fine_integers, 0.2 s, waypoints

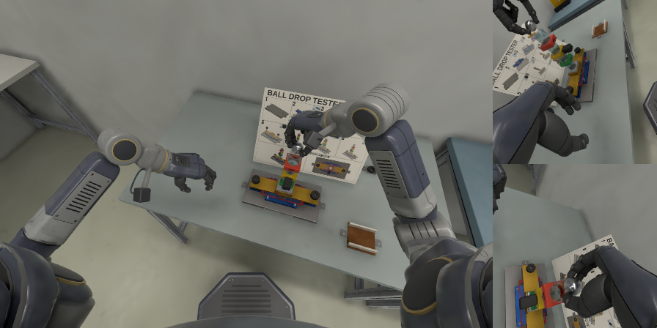R 451 -137 297, 0 0 -100, 84 54 0, 24, tips 15 26 124, 24 65 126, 6 66 125, -10 43 56, -22 42 51. L 382 140 202, 0 0 -100, -26 97 0, 40, tips 15 -19 125, 24 -74 126, 6 -75 125, -10 -40 66, -22 -39 59. Base. Head 0 56. Camera 105 0 734, 56 0 -83, 0 -100 0
45125,-13719,29736,14993,27586,-17,2420,1492,2624,12427,2375,6524,12562,599,6565,12547,-1035,4282,5599,-2200,4225,5089,38178,13979,20206,-4060,31131,60,4039,1455,-1913,12465,2358,-7430,12552,616,-7475,12513,-965,-4037,6568,-2161,-3926,5913,0,0,0,-8,9775

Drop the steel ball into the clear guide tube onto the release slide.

45139,-13807,28884,14995,27576,-31,939,1688,4637,11840,2206,5426,12238,571,5498,12151,-1069,4249,5587,-2128,4142,5151,38162,13985,20215,-4058,31128,67,4020,1463,-1915,12466,2355,-7434,12550,617,-7410,12559,-969,-4069,6561,-2144,-3927,5917,4,-2,0,-5,9773
